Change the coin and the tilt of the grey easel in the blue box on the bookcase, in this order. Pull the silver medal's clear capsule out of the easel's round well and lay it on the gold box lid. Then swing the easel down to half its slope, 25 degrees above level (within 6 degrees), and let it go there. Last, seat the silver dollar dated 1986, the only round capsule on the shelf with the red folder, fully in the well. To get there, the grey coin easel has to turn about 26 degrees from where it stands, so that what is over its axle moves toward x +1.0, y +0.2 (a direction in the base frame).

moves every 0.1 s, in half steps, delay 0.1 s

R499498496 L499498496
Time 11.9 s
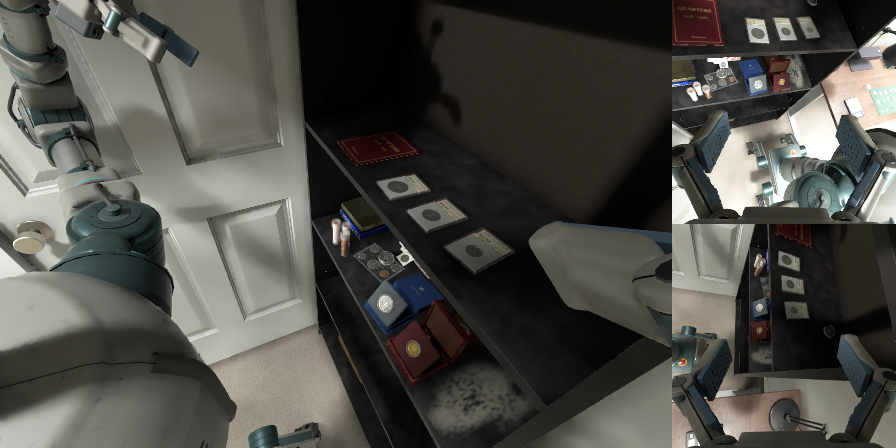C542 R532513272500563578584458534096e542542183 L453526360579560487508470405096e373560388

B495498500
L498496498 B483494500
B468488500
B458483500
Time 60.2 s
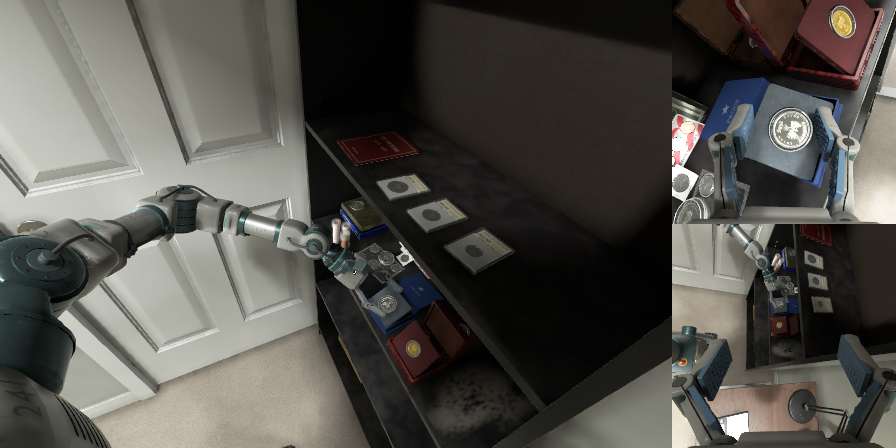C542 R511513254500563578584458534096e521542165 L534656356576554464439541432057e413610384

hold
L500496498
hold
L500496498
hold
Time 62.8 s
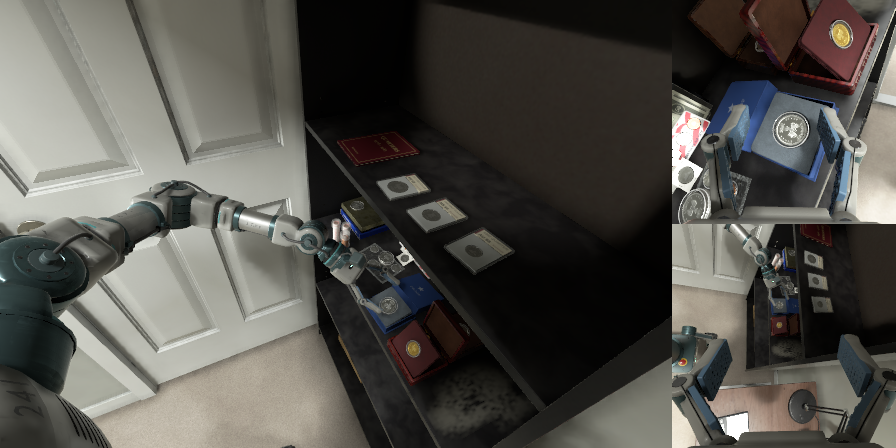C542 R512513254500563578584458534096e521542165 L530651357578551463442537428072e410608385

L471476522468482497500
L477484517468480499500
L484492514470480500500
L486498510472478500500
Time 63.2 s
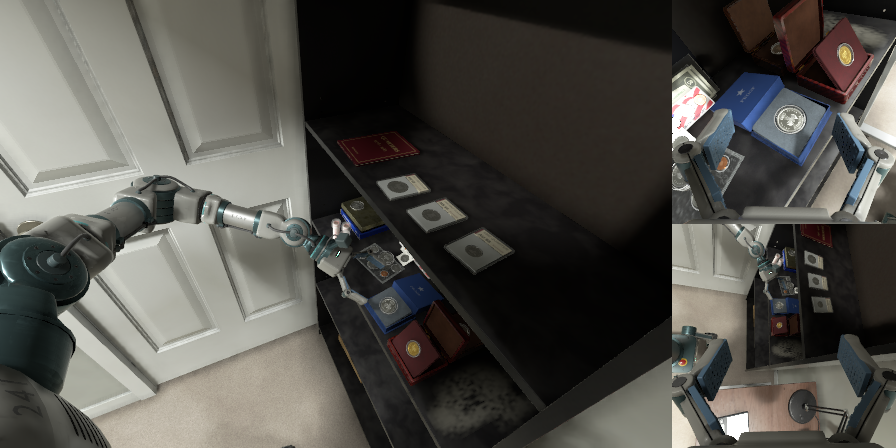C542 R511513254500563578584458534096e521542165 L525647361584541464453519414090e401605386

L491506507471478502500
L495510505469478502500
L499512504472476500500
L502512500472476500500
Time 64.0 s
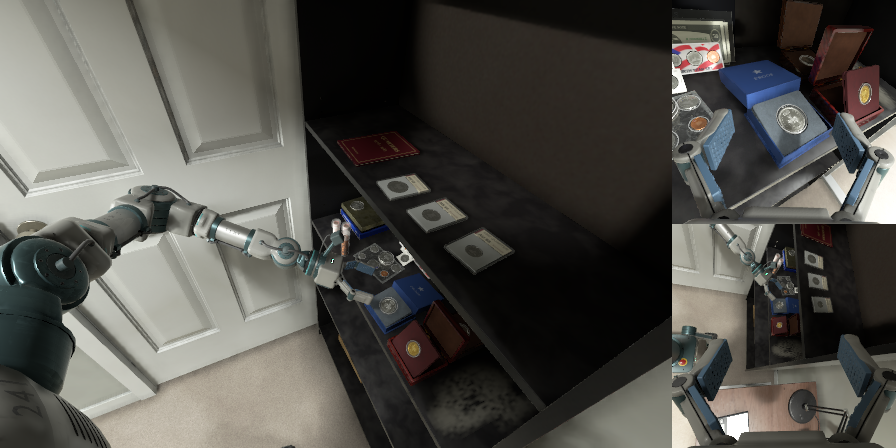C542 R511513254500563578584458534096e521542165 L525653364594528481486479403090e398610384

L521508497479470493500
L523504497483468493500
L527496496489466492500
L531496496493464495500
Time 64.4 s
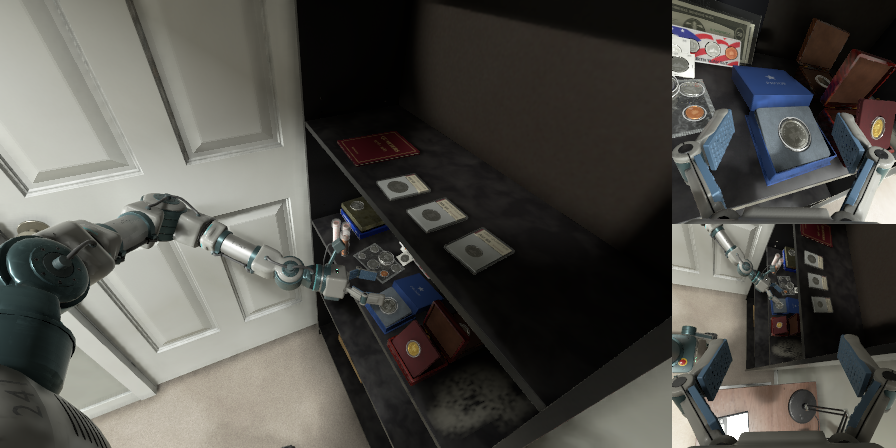C542 R511513254500563578584458534096e521542165 L530655363598520499507464407090e402614382

L531494496500464500500
L527494496509466509500
L523496493515472518500
L517498492519478523500
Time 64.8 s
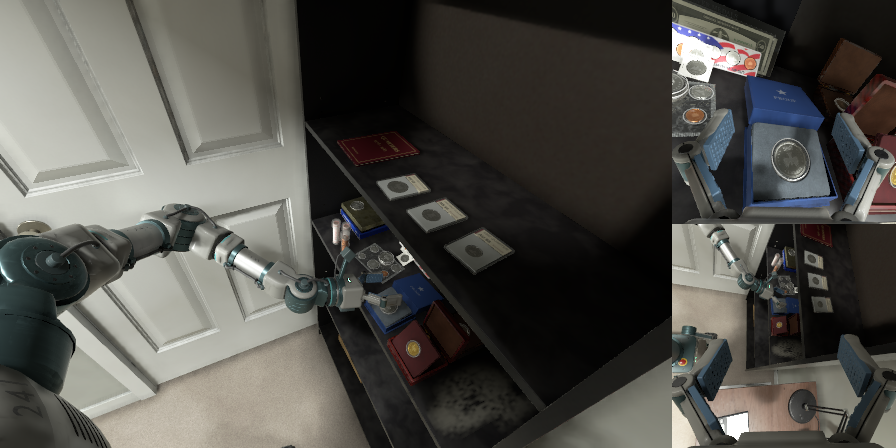C542 R511513254500563578584458534096e521542165 L537654362594522525531467411090e412620380

L510500489518484527500
L504500486518490531500
L502498488516496529500
L499498490515498524500
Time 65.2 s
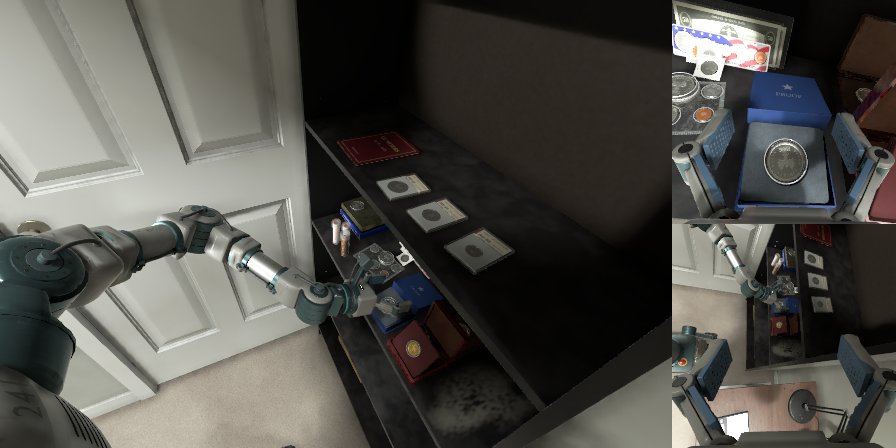C542 R511514254500563578584458534096e521542165 L539654360585536538545488411090e423620378

L497500492512498518500
L499498494506500511500
L498496498503500507500
hold
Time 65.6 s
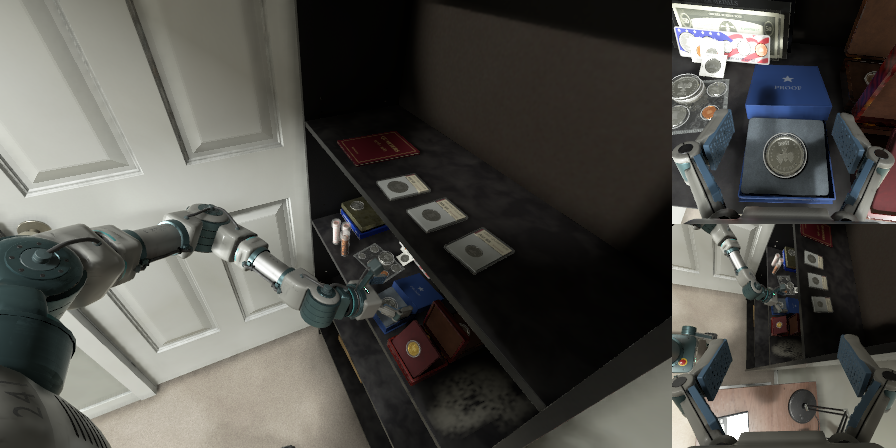C542 R512514254500563578584458534096e521542165 L539655359580543542546500411090e428618378

hold
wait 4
L500498502
hold
L498496500
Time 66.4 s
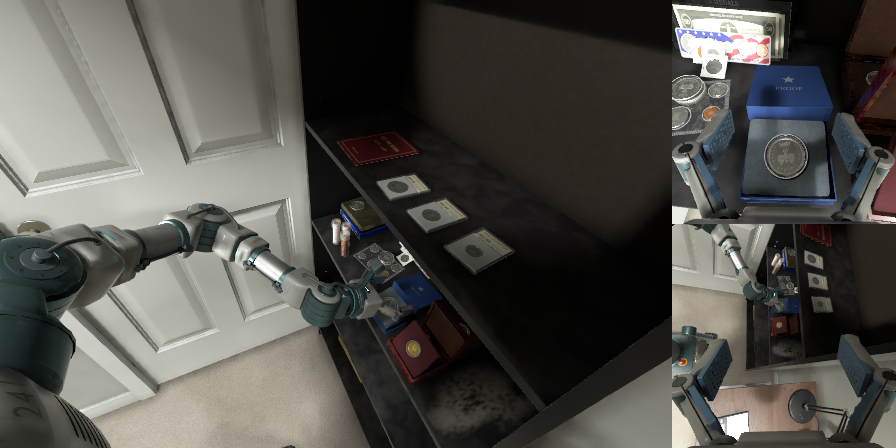C542 R512513254500563578584458534096e521542165 L540655359580543542546500411090e428618378

hold
L498498498
L506510499500500498500
L512522498
L510524497
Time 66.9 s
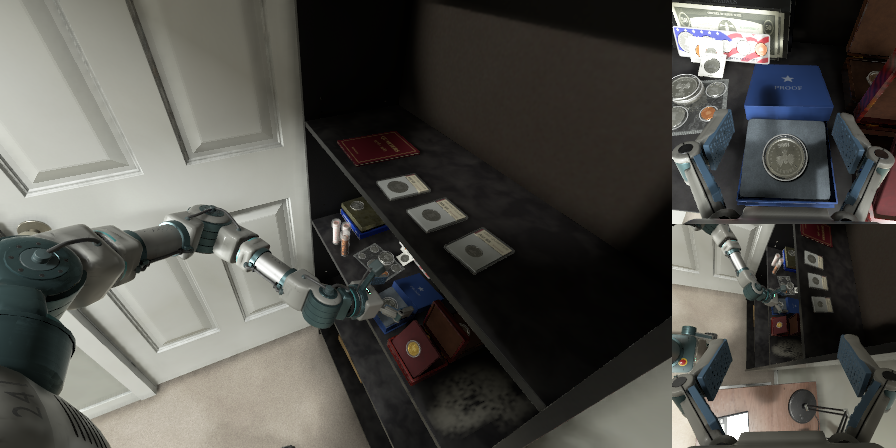C542 R511513254500563578584458534096e521542165 L541656359580543542546500411090e428619378

L506516499
L500506500
hold
hold
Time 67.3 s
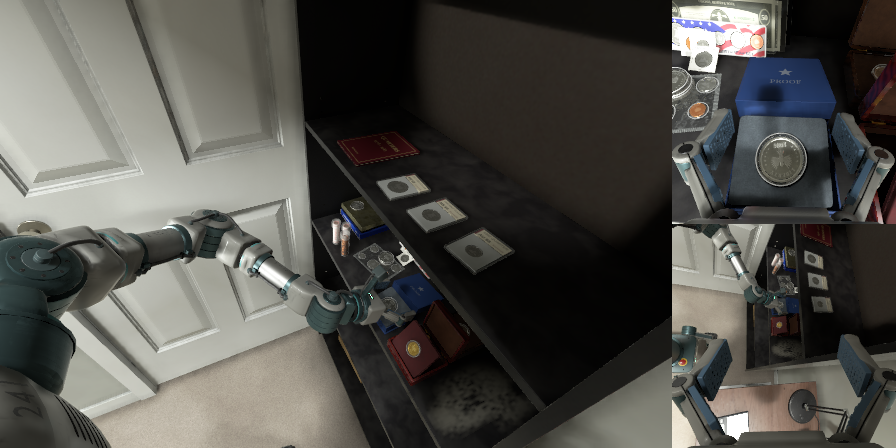C542 R512513254500563578584458534096e521542165 L542660359580543542546500411090e430621376

hold
L500498500500500498490
hold
hold
hold
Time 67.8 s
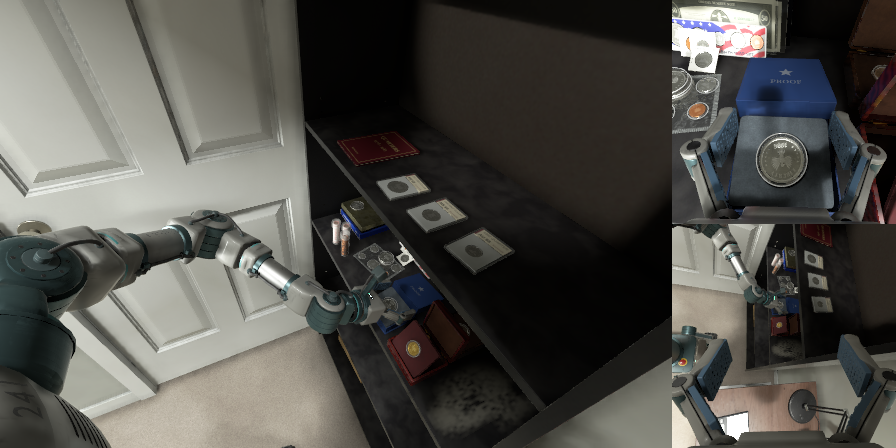C542 R512514254500563578584458534096e521542165 L542660359581542542546500411083e429621376

hold
L498498500500500500495
hold
L498496500503500496500
L496492497505500493500
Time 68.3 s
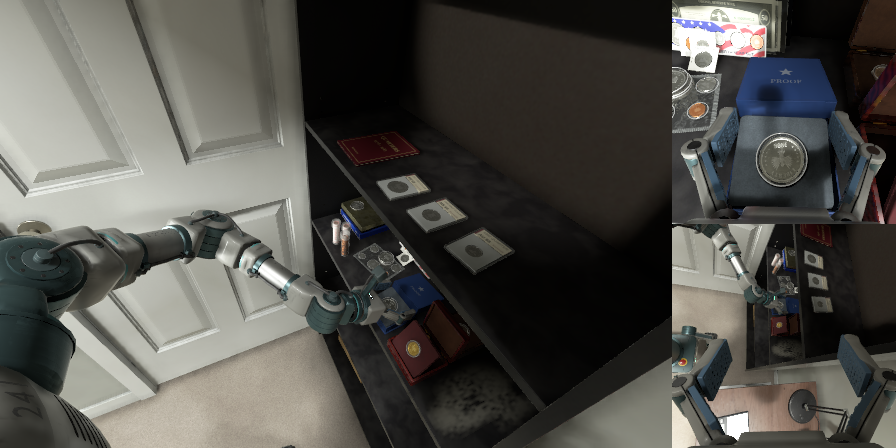C542 R512513254500563578584458534096e521542165 L542660359580542542546500411083e429621376

L496488497508500487500
L496486497509500481500
L494482499511500477500
L494482499514500476500
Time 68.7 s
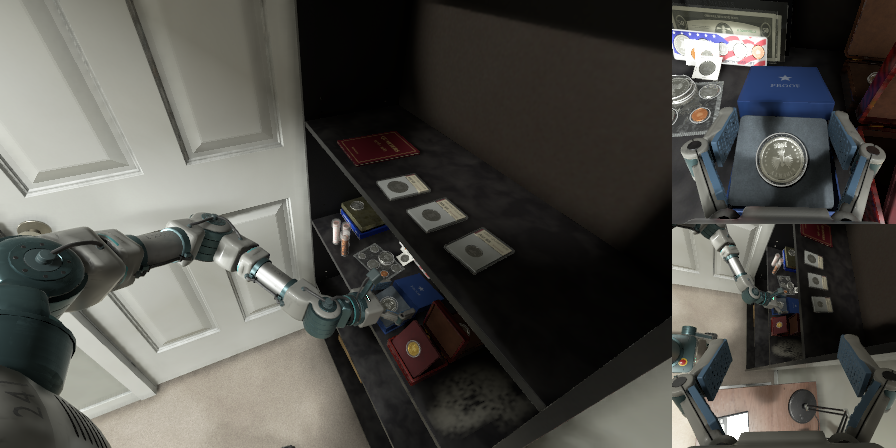C542 R512514254500563578584458534096e521542165 L542659359584532544546500411083e428623375

L494482497512500475500
L493484495511500477500
L492486497509500481500
L494490497506500487500
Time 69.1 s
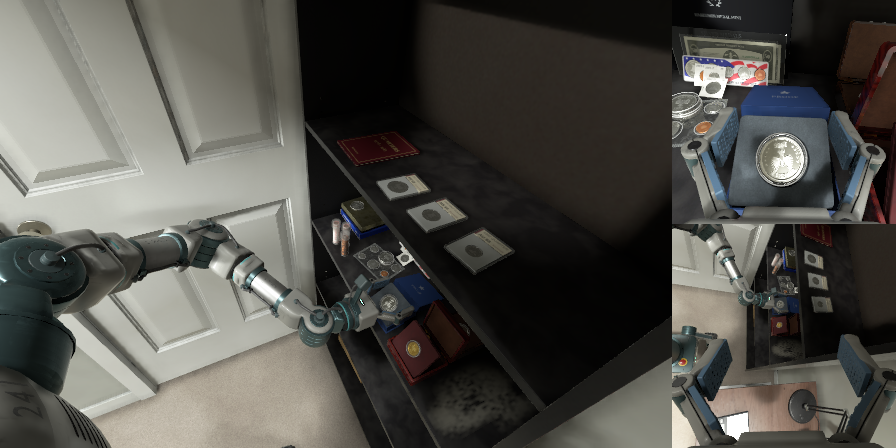C542 R512513254500563578584458534096e521542165 L541656358588514546546500411083e425627373

L498494500
L500498500500500502500
L500498500
L500498500497500504500
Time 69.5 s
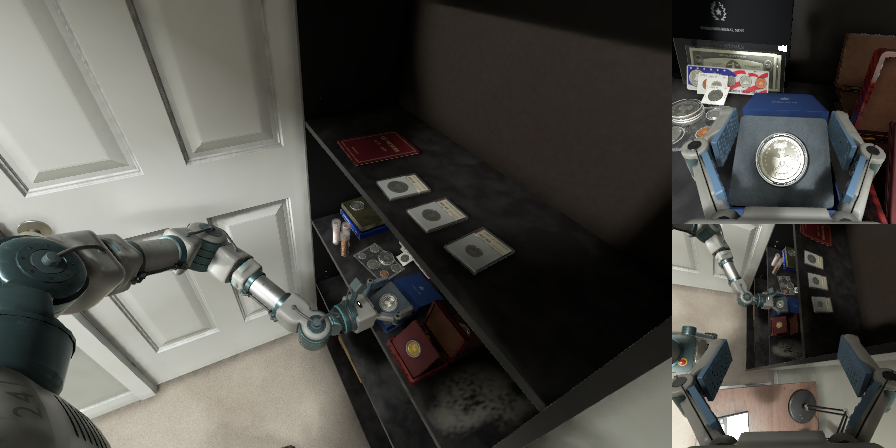C542 R512513254500563578584458534096e521542165 L540655358589508546546500411083e425628372

L500498500497500504500
hold
hold
L496498499502500498500
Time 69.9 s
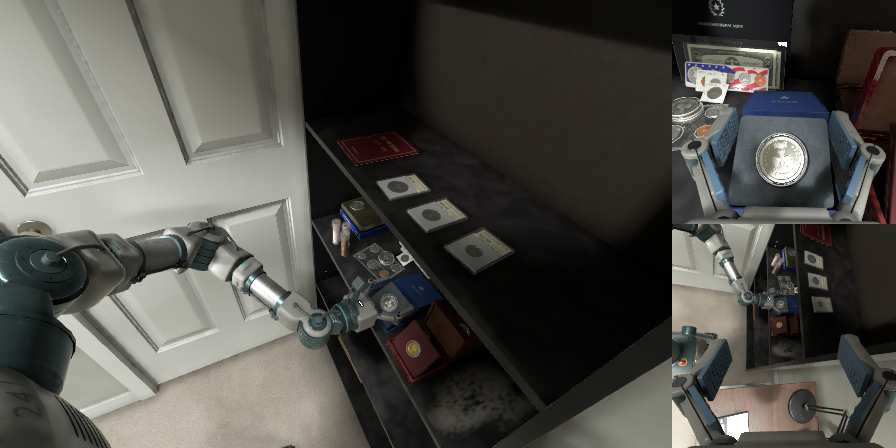C542 R512514254500563578584458534096e521542165 L541655358588511546546500411083e425627373

L496496499503500496500
L498496500503500492500
L500494500503500492500
L500496498500500498500
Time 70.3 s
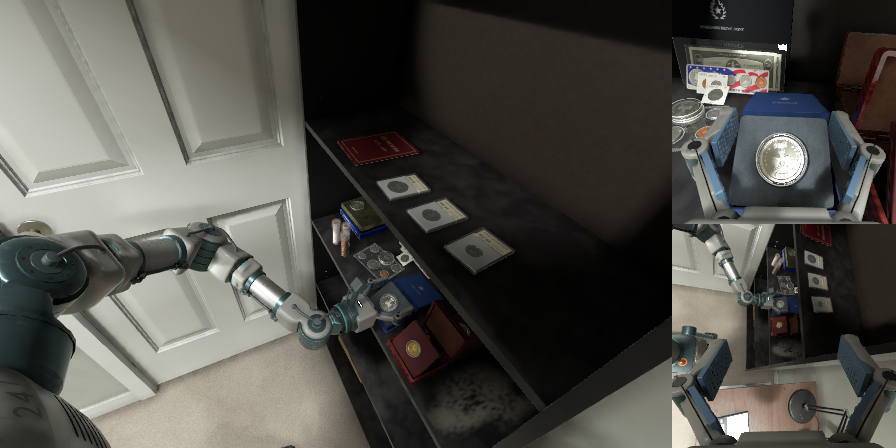C542 R511513254500563578584458534096e521542165 L540655358589508546546500411083e425628372

L500498500497500504500
L502500500497500506500
L502500500497500508500
hold
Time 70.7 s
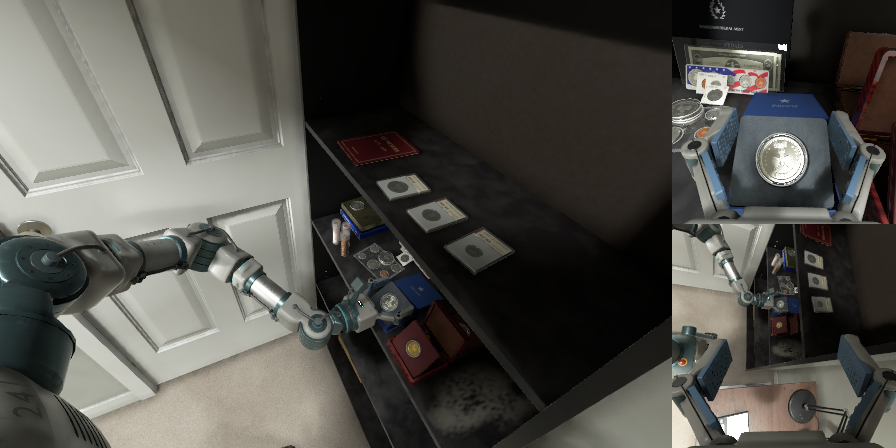C542 R512514254500563578584458534096e521542165 L541655358588509546546500411083e425628372

hold
hold
L498496500500500500510
L498496500500500500507
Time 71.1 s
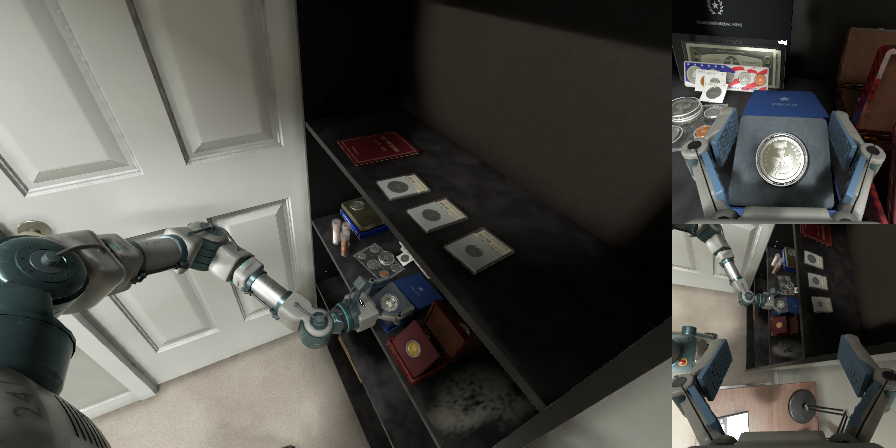C542 R512514254500563578584458534096e521542165 L541656359588511546546500411083e426627372

hold
hold
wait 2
L494496497
L481484491
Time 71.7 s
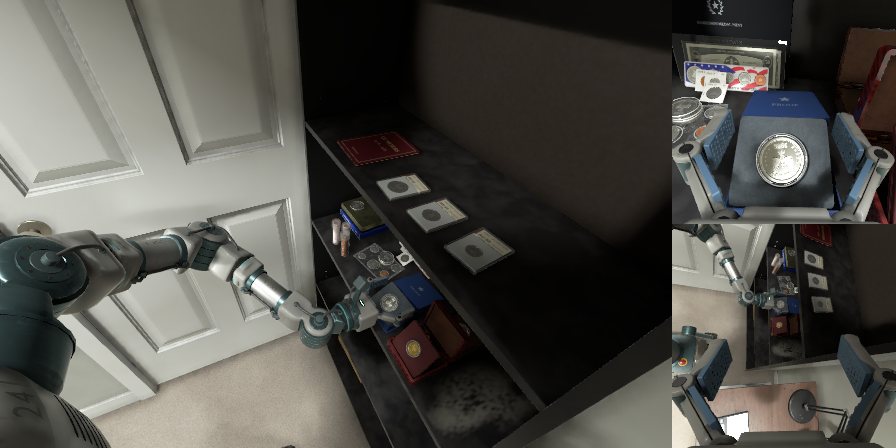C542 R512514254500563578584458534096e521542165 L541655359588512546546500411090e426627373

L464470483
L453464477
L447466472
L457474478500500500500
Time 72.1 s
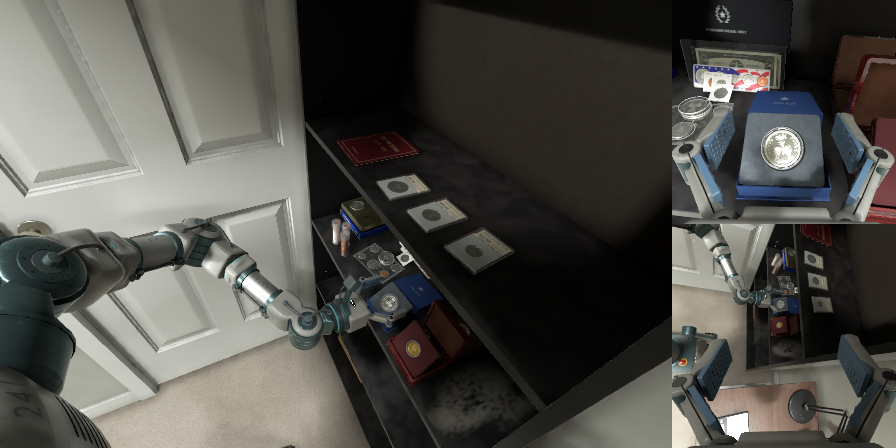C542 R512513254500563578584458534096e521542165 L534651355588512546546500411090e421626375

L470482485
L485490494
hold
hold
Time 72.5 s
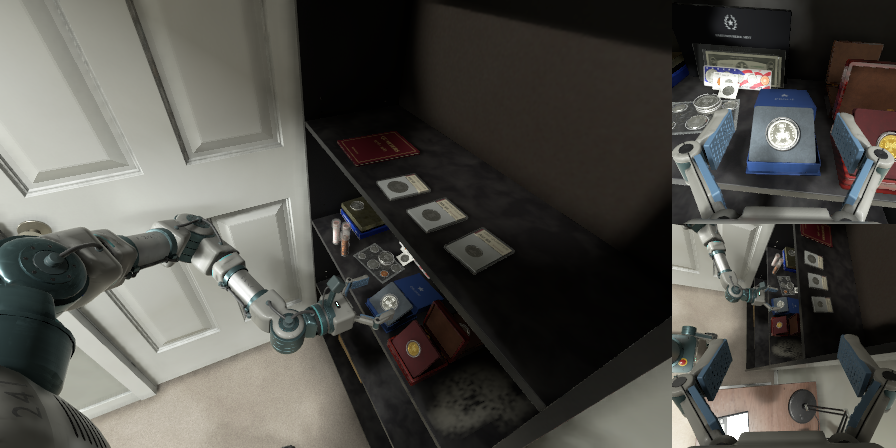C542 R511513254500563578584458534096e521542165 L528647352588512545546500411090e417624376

hold
hold
L498496498
hold
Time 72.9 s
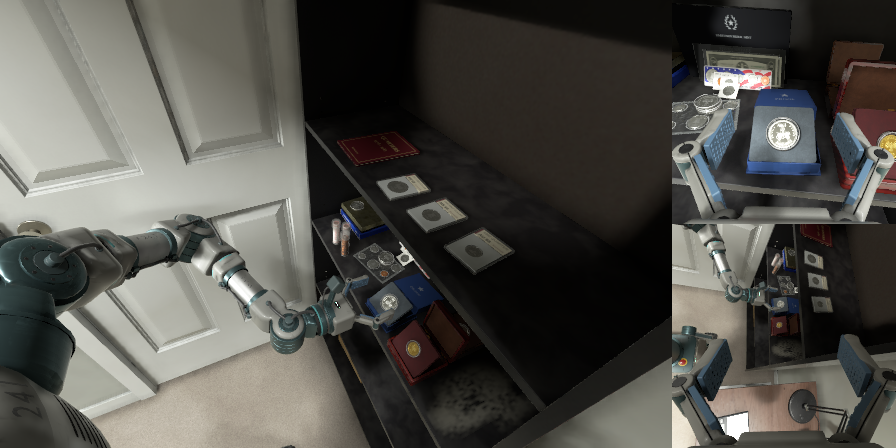C542 R512514254500563578584458534096e521542165 L528647352588512546546500411090e417625376

hold
hold
hold
hold
